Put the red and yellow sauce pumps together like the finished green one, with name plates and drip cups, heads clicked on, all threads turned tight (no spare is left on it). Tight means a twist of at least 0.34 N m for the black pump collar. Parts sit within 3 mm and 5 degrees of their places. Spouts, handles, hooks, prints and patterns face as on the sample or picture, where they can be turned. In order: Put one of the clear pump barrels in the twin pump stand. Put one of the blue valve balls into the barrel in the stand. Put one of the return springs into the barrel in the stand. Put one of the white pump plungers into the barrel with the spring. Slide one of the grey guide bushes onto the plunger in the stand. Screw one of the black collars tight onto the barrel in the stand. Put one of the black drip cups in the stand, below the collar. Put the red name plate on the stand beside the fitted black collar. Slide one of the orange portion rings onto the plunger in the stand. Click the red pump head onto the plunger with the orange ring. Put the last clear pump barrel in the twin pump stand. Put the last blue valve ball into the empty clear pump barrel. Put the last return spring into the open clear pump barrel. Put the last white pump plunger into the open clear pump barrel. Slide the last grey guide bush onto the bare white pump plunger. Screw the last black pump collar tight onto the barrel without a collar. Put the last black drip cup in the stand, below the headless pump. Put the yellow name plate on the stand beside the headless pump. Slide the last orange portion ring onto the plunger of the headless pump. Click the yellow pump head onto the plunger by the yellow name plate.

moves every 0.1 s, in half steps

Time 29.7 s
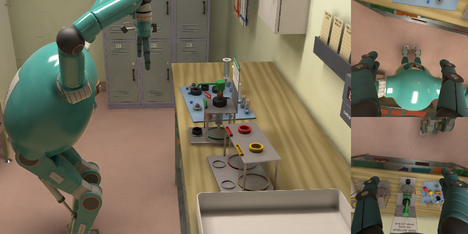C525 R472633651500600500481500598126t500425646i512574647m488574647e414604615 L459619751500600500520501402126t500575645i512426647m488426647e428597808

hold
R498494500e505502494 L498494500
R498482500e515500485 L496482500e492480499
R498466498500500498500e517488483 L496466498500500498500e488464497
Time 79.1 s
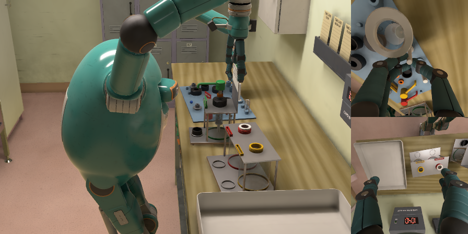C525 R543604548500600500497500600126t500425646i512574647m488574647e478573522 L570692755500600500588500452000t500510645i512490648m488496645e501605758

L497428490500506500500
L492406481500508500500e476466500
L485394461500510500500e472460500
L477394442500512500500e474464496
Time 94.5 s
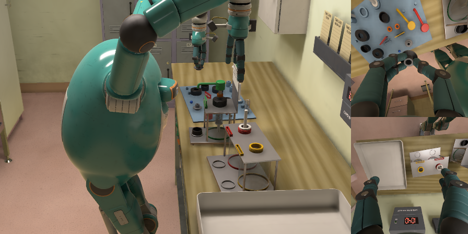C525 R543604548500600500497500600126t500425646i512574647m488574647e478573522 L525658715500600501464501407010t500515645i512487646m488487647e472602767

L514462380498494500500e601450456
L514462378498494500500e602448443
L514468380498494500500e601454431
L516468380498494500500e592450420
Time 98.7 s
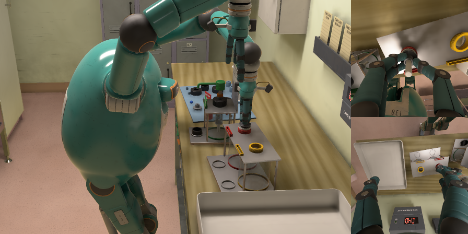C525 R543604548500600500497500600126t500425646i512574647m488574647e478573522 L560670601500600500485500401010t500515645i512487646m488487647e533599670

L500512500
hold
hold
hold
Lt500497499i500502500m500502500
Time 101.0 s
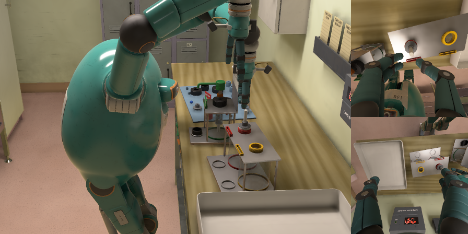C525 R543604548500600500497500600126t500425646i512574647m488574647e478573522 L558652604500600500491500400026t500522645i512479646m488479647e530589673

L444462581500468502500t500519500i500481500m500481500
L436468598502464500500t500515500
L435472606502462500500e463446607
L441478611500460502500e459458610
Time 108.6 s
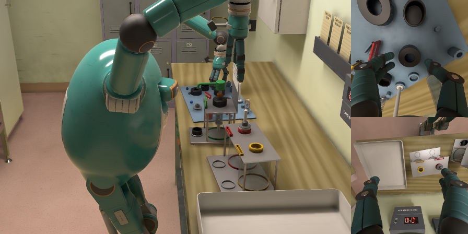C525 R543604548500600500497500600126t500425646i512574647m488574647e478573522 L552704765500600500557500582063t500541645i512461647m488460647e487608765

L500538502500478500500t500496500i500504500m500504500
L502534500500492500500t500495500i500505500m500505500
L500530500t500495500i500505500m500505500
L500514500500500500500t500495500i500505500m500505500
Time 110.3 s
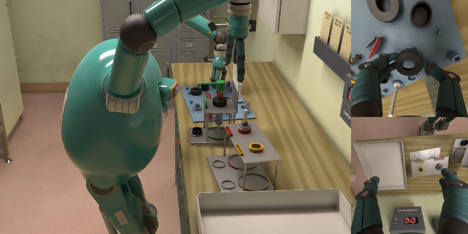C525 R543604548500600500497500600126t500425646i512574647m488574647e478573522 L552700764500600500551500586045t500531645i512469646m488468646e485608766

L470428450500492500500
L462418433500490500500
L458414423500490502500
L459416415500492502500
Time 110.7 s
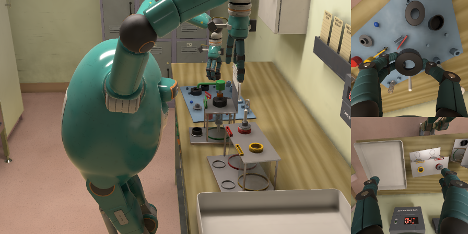C525 R543604548500600500497500600126t500425646i512574647m488574647e478573522 L544683750500600500545499589045t500531645i512469646m488468646e474605768

L463420411498490502500
L468424404498490502500
L472428400498490502500
L479434393498490500500
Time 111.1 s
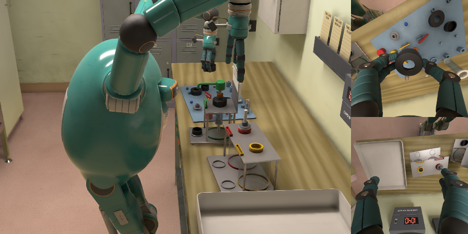C525 R543604548500600500497500600126t500425646i512574647m488574647e478573522 L537666730500600500538500592045t500531645i512469646m488468646e472602767

L485440389498490500500e544458474
L492450384498492502500e559446463
L496454382498490502500e568442452
L500462380498490502500e574444444
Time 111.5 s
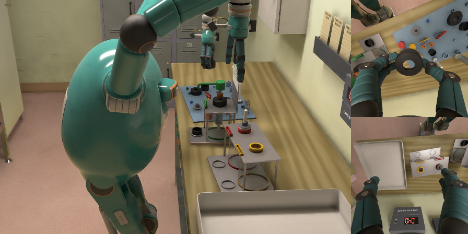C525 R543605548500600500497500600126t500425646i512574647m488574647e478573522 L535654705500600500532500595045t500531645i512469646m488468646e484592760

L504464377498490500500e573444434
L506472377498490500500e574446422
L508472377498490500500e569450414
L508472375498490500500e560448405
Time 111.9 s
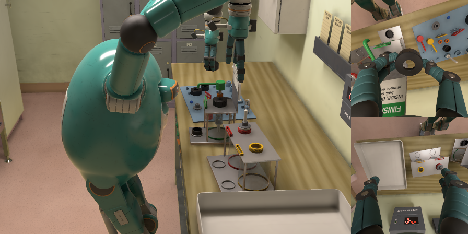C525 R543604548500600500497500600126t500425646i512574647m488574647e478573522 L537647678501600500524499597045t500531645i512469646m488468646e500580743

L504480377498490502500
L506478375498490500500
L508482375498492500500
L512488375500492500500
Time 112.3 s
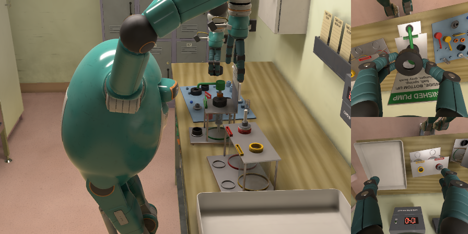C525 R543604548500600500497500600126t500425646i512574647m488574647e478573522 L538642651500600500517500599045t500531645i512469646m488468646e512572720

L518492376500490500500
L528500377498490500500
L536510381498490500500
L549522390498490500500
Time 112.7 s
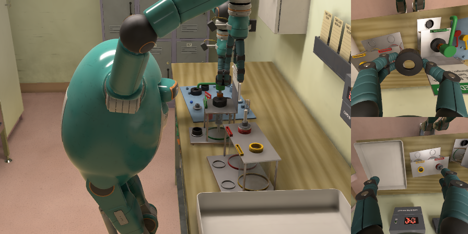C525 R543604548500600500497500600126t500425646i512574647m488574647e478573522 L544642624499600501509499600045t500531645i512469646m488468646e520572693

L558530397498492498500
L559536415498492498500
L555536433500492498500
L541530458
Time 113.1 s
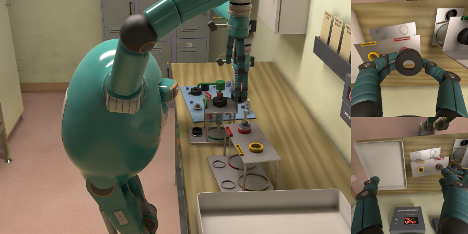C525 R543604548500600500497500600126t500425646i512574647m488574647e478573522 L556649605499600500503500600045t500531645i512469646m488468646e525582672

L526522476500498498500
L515514489498498498500
L508506495
hold
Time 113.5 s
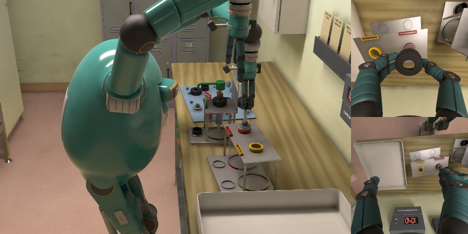C525 R543604548500600500497500600126t500425646i512574647m488574647e478573522 L560653601500600500501500600045t500531645i512469646m488468646e526586668

hold
hold
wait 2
L502516502
L504534504
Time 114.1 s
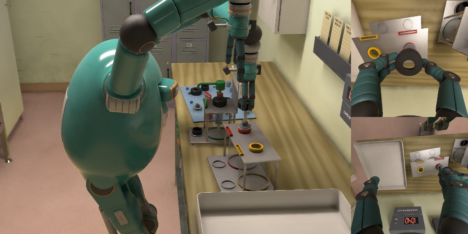C525 R543604548500600500497500600126t500425646i512574647m488574647e478573522 L560654602500600500502500600045t500531645i512469646m488468646e526586668

L502552504
L502558500
L500556500
L500548500
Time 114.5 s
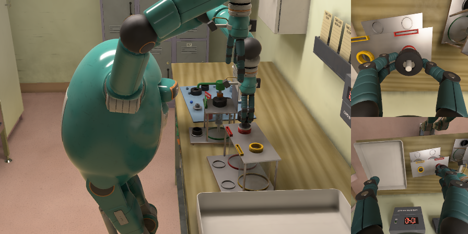C525 R543604548500600500497500600126t500425646i512574647m488574647e478573522 L560667602500600500502500600045t500531645i512469646m488468646e529591668

L500534500
L500524500
L500518500
L500516500
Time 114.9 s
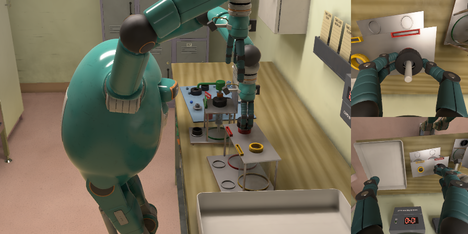C525 R543604548500600500497500600126t500425646i512574647m488574647e478573522 L560672602500600500502500600045t500531645i512469646m488468646e530593667

L500514500
L500514500
hold
L500504502
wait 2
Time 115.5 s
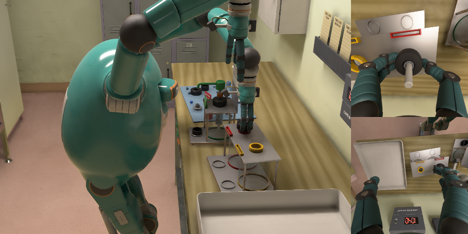C525 R543604548500600500497500600126t500425646i512574647m488574647e478573522 L560674602501600500502500600045t500531645i512469646m488468646e530594667

L500504502500522500500t500470489i500525492m500526492
L500504502500548500500i500526492
L500504502500574500500t500469488
L500504500500594500500
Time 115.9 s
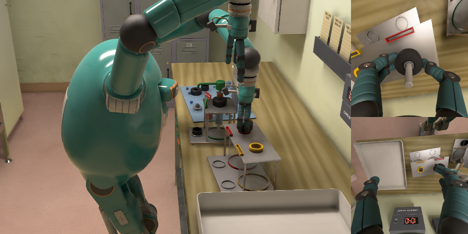C525 R543604548500600500497500600126t500425646i512574647m488574647e478573522 L560674602500600500533500594045t500531645i512469646m488468646e532596668

L500504500500604500500
L498504500500606500500
L498504500500606498500
L498504500500606498500
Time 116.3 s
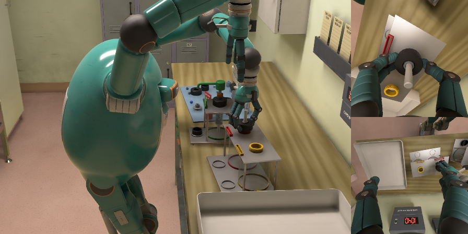C525 R543604548500600500497500600126t500425646i512574647m488574647e478573522 L561674602500600499589500545045t500531645i512470646m488468646e534601670

L498504502502606500500e504514506
L498504502502606500500
L496504502500606498500
L496504502500606498500
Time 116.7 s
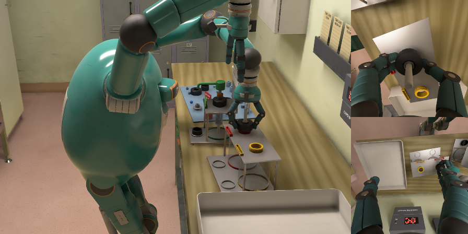C525 R543604548500600500497500600126t500425646i512574647m488574647e478573522 L561674602500600500595500469045t500532645i512470646m488469646e536604671

L498504502502606500500
L498502502502606500500
L498502502500606498500
L496504504500606498500
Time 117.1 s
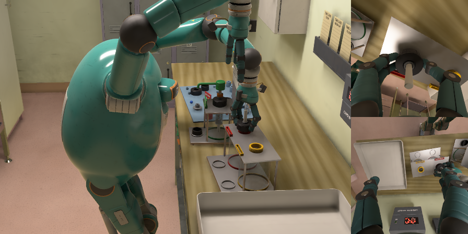C525 R543604548500600500497500600126t500425646i512574647m488574647e478573522 L561674601500600500545500411045t500532645i512470646m488469646e537608672

L496502504500606498500
L498502504500606500500
L498502504500606500500
L498502504500606500500
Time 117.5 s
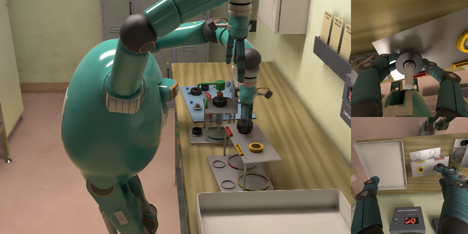C525 R543604548500600500497500600126t500425646i512574647m488574647e478573522 L561675601500600500469500405045t500532645i512470646m488469646e538611672

L498502504500606498500
L498502504500606498500
L499502506500606500500
L499502506500606500500
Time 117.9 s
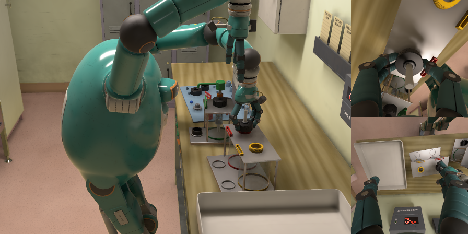C525 R543604548500600500497500600126t500425646i512574647m488574647e478573522 L560675601501600500416500445045t500532645i512470646m488469646e539614673

L500502506502606500500
L500502506502606500500
L500502506500606500500e502504504
L500502506500606498500
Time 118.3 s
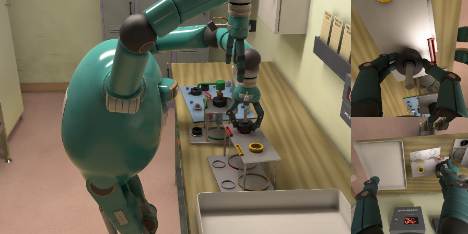C525 R543604548500600500497500600126t500425646i512574647m488574647e478573522 L560675601500600500405500530045t500532645i512470646m488469646e539616673

L500502506500606498500
L500502504502600500500
L502502504502580500500
L502502504500556498500t500476493i500519495m500519496
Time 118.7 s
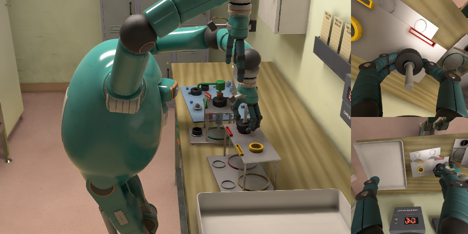C525 R543604548500600500497500600126t500425646i512574647m488574647e478573522 L560675601500600500442500582045t500531645i512470646m488469646e539617673

L502502504500530500500t500492498i500507499m500507499
L502502504500510500500t500501500i500499500m500499500
Lt500502500i500498500m500498500
Lt500503500i500497500m500497500
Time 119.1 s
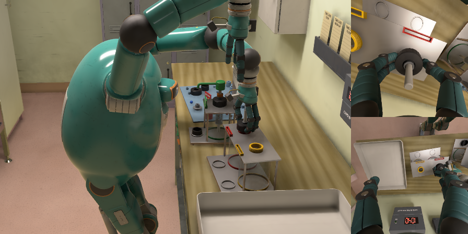C525 R543604548500600500497500600126t500425646i512574647m488574647e478573522 L560675602500600500459500591049t500533645i512467646m488467646e539617673

Lt500504500i500497500m500497500
Lt500507500i500493500m500494500
Lt500506501i500493500
hold
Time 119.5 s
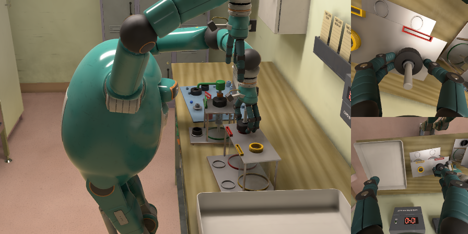C525 R543604548500600500497500600126t500425646i512574647m488574647e478573522 L560675602500600500458500591060t500539645i512462646m488462646e539617674

Li500498500
L500500500500498500500
L500500500500482500500i500501500
L500500500500460500500
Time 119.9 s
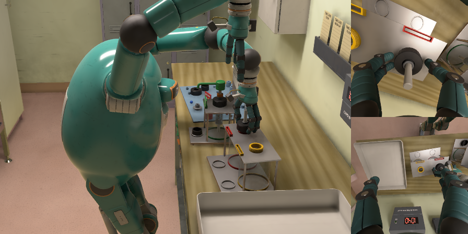C525 R543604548500600500497500600126t500425646i512574647m488574647e478573522 L560675602500600500453500588064t500541645i512459646m488460646e539617674

L500500500500430502500
L498500500500406502500
L498500498500396502500
L500500500500394500500
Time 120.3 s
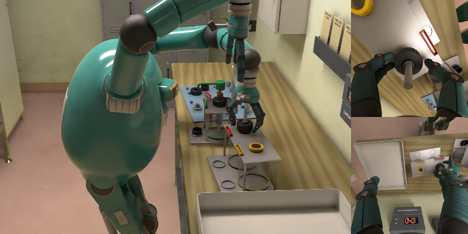C525 R543604548500600500497500600126t500425646i512574647m488574647e478573522 L560675602500600500410500544064t500541646i512460646m488460646e539616673

L502500500500394500500
L500500500500394502500
L500502500500394502500
L500502500500394500500e496484498
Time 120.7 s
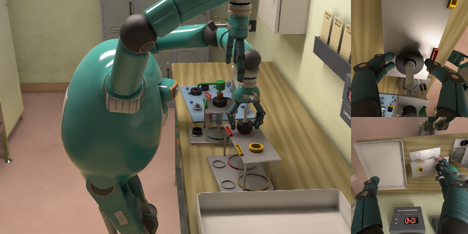C525 R543604548500600500497500600126t500425646i512574647m488574647e478573522 L560675602500600500406500466064t500541646i512460646m488460646e539615673

L500500500500394500500
L500498500500394502500
L500502500500394502500
L500500500500394500500
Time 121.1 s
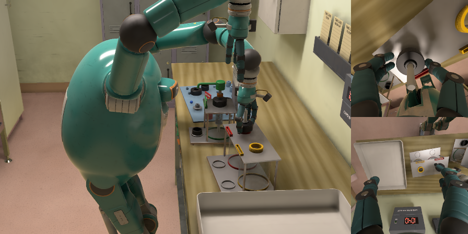C525 R543604548500600500497500600126t500425646i512574647m488574647e478573522 L560675602500600500458500409064t500541646i512460646m488460646e538612673

L500500500500394500500
L498500500500392502500
L500500500500392502500
L500500500500394500500
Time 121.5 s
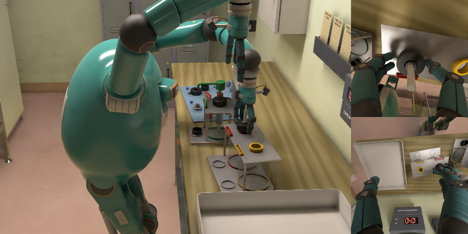C525 R543604548500600500497500600126t500425646i512574647m488574647e478573522 L560675602500600500536500407064t500541646i512460646m488460646e537609672

L500500500500394500500
L500500500500394502500e494480495
L500500500500394502500
L500500498500394500500
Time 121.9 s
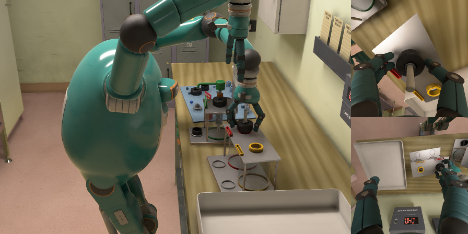C525 R543604548500600500497500600126t500425646i512574647m488574647e478573522 L560675602500600500592500460064t500541646i512460646m488460646e536605671

L500500500500394500500
L500500500500394502500
L500500500500394502500
L500500500500394500500
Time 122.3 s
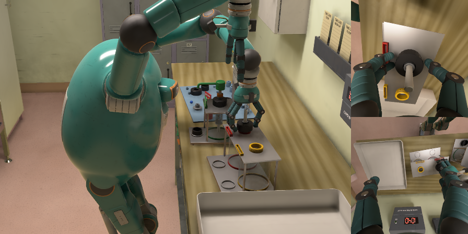C525 R543604548500600500497500600126t500425646i512574647m488574647e478573522 L560675602500600500593500537064t500541646i512460646m488460646e534602670

L500500500500394500500
L500500500500394502500
L498500500500394502500
L500500500500398500500t500496500i500504500m500504500
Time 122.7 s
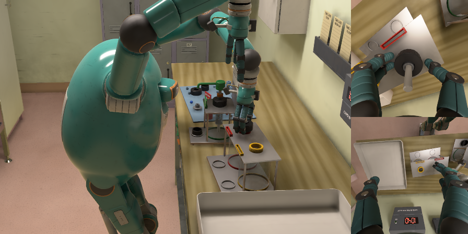C525 R543604548500600500497500600126t500425646i512574647m488574647e478573522 L560675602500600500538500592064t500541646i512460646m488460646e532598668

L500500500500416500500t500495500i500505500m500505500
L500500500500438500500t500495500i500505500
L500500500500466500500t500495500i500505500m500505500
Lt500495500i500505500m500505500
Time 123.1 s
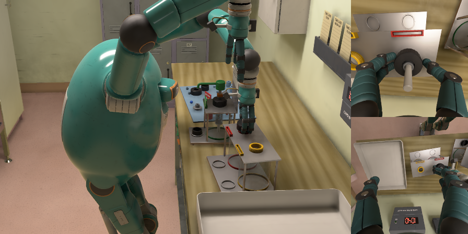C525 R543604548500600500497500600126t500425646i512574647m488574647e478573522 L560675602500600500492500600054t500536646i512465646m488465646e531595667

Lt500495500i500505500m500505500
Lt500495500i500500501m500500501
Lt500494499i500504500m500504500
Lt500482495i500514497m500514497
Lt500471489i500524493m500524493
Lt500469487i500526492m500526492
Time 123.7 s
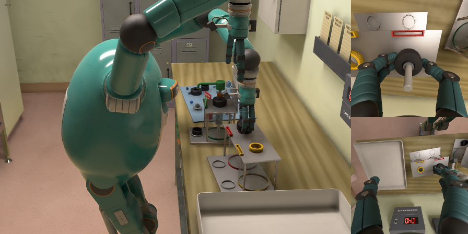C525 R543604548500600500497500600126t500425646i512574647m488574647e478573522 L560675602500600500491500600046t500531645i512468647m488468646e531595667

L500500500500504500500t500468487i500527492m500527492
L500500500500522500500
L500498500500546500500
L500498500500574500500
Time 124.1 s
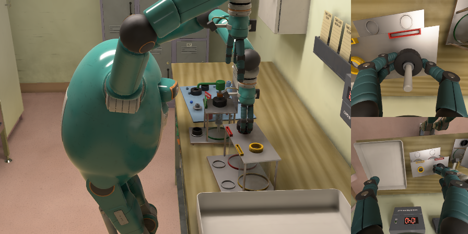C525 R543604548500600500497500600126t500425646i512574647m488574647e478573522 L561675602500600500509500600045t500531645i512468646m488468646e531596668

L498500500500594500500
L498500500500604500500
L498500500500606500500
L496498500500606498500
